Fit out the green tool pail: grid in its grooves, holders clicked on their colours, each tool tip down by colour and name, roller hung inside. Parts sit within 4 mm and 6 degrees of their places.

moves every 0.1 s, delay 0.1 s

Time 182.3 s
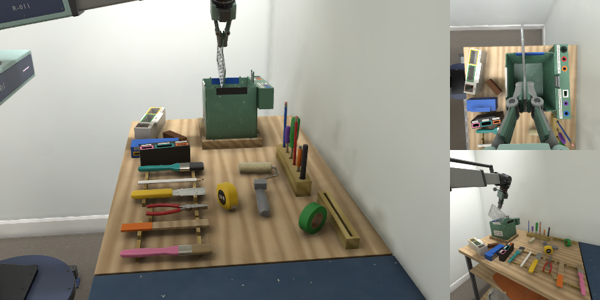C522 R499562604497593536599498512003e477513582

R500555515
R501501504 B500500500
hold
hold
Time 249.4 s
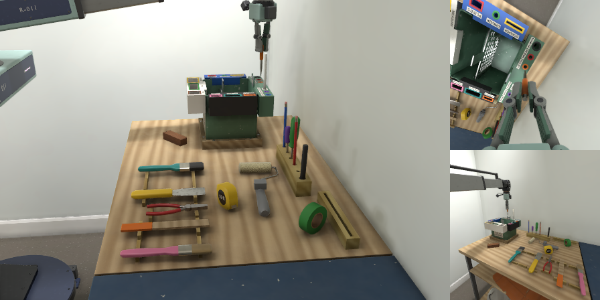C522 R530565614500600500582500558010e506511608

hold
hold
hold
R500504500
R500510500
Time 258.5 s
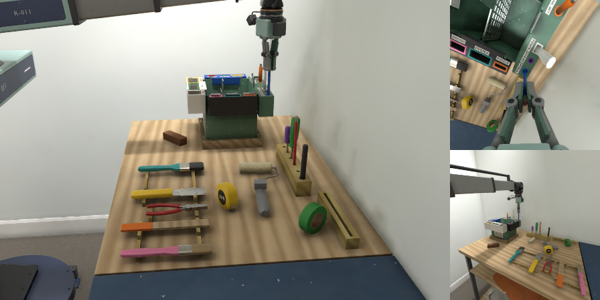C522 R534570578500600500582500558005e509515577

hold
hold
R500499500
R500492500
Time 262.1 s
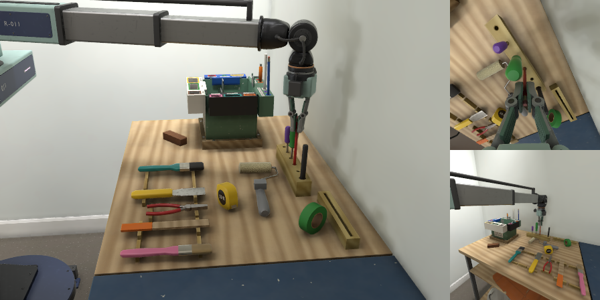C522 R548597524501600499591499458005e523539529

R500499500
R500493500
R500484500
R500473501
R501464502499501500500
R506456506498502500500
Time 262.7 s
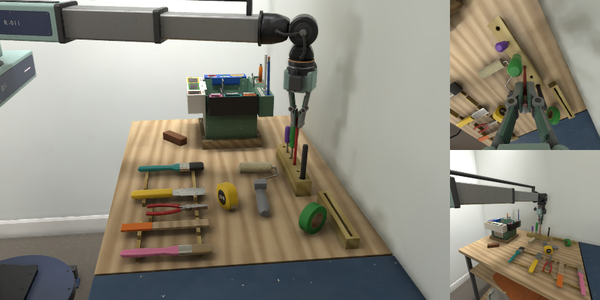C522 R548590524501600498591499458005e523532530

R512450510497504499500
R518444515495506498500
R522438519494508497500
R523435523494509496500
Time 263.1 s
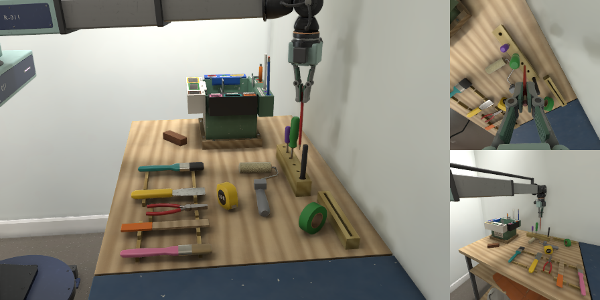C522 R553572528502600494588495454005e528515536

R522436527495510496500
R517441537498511495500
R511449547502513495500
R502462559507514494500
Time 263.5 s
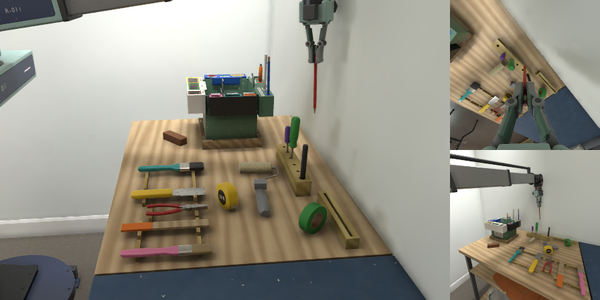C522 R560550539506599489581488443005e532496549

R495474567511516493500
R489485572514516492500
R487490573516516492500
R485493573516515492500
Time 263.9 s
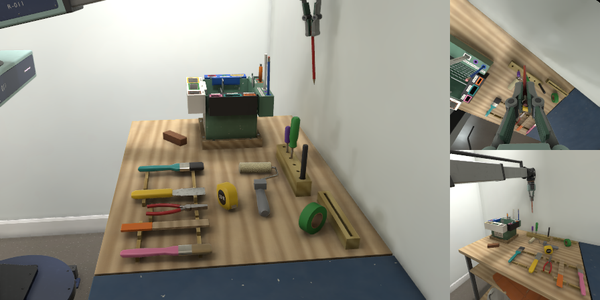C522 R558540563514599499568490427005e525489565

R485494573516515493500
R484495573515515493500
R482496572513513495500
R476502569508509499500
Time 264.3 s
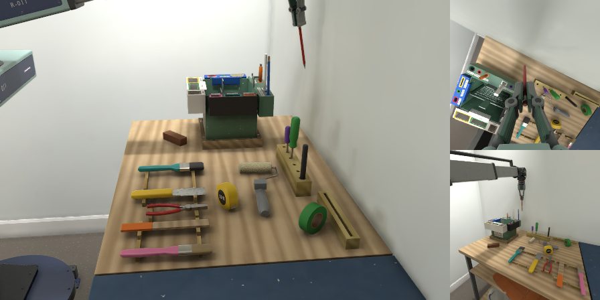C522 R553538589524596514552500415005e513489581

R469508565501503505500
R460517557493497511500
R456522549487492516500
R459525539485490517500
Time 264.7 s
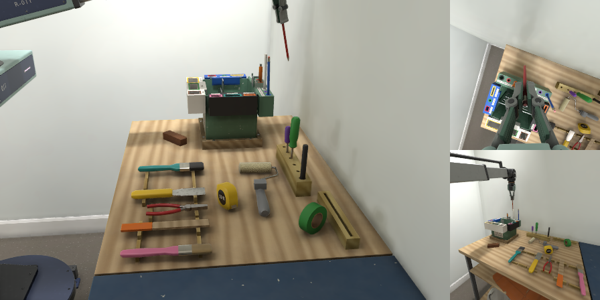C522 R543541609520597515548503413005e508491597

R467525529487491515500
R479523517492494510500
R490520508496497505500
R497513502
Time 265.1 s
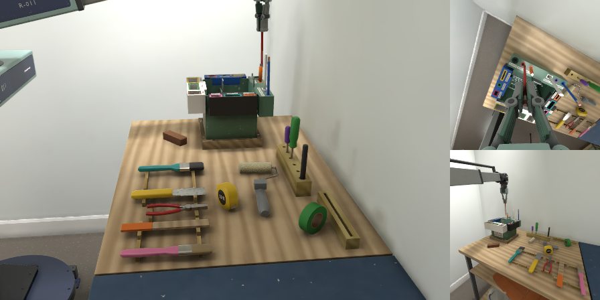C522 R530550621501600500557499418005e506499615

hold
hold
hold
R500505499
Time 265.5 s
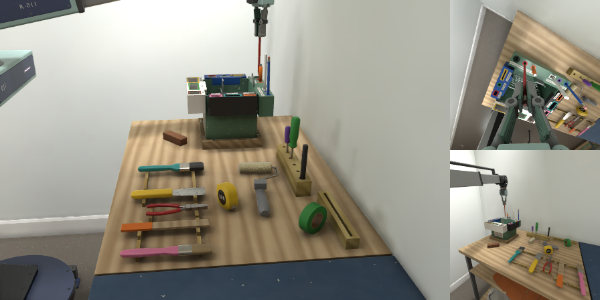C522 R530553622500600499558499418005e506500615

R501511499501500499500
R501518499
R501523500
R500528500
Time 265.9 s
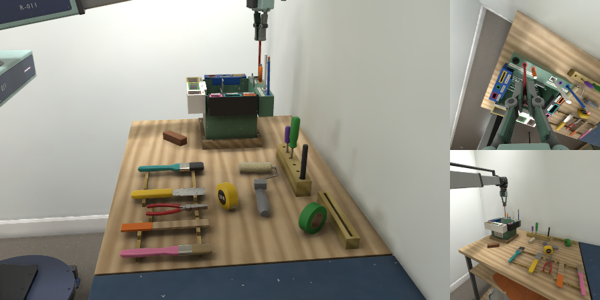C522 R530558621501600500558499418005e506505615

R500530500
R500528500
R500523500
R500515500
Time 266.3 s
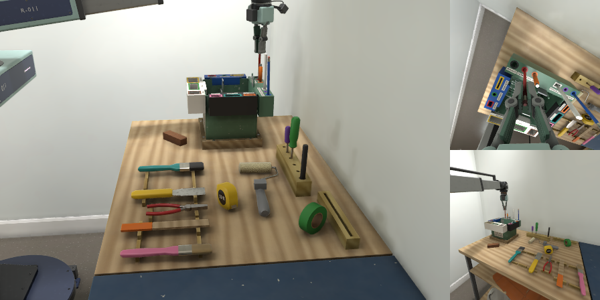C522 R530568621501600500558499418005e505514615

R500506500
hold
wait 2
R500500500500500500511
hold
